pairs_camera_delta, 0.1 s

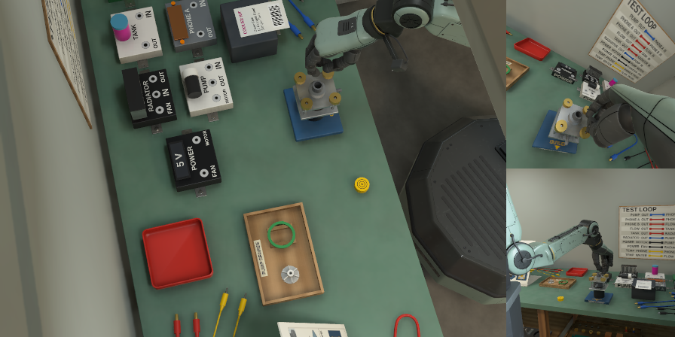R 165 -211 1606, 0 36 93, -100 -9 3, 0, tips 24 67 136, 30 89 150, 7 66 144, -13 48 75. Base. Camera 1591, 1 -35 -94

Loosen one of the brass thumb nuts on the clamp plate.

position x=+0 y=+0 z=+0 grip=+38 thumb thumb_x=-4 thumb_y=-35 thumb_z=+13 index index_x=+1 index_y=+6 index_z=+0 middle middle_x=+1 middle_y=+15 middle_z=+6 ring ring_x=+0 ring_y=+0 ring_z=+4 | base forward=+0 left=+0 turn_left=+0.0
